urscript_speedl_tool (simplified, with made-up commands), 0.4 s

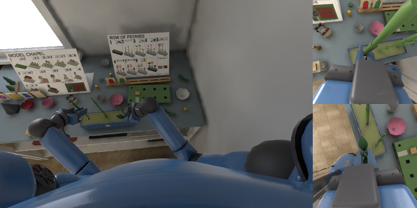R -163 661 287, -59 80 10, 8 -7 99, 18. L -396 644 319, 19 71 68, 97 0 -26, 12. Base. Camera 817, 0 87 49, 100 0 0

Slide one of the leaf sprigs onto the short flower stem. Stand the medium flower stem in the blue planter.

right: speedl(in_tool([0.000, 0.000, 0.000, 0.00, 0.00, 0.00]), a=5)
right: rq_move(255)
left: speedl(in_tool([-0.035, 0.005, 0.042, 0.00, 0.00, 0.00]), a=5)
left: rq_move(255)
set_base([0.000, -0.001, -0.001])
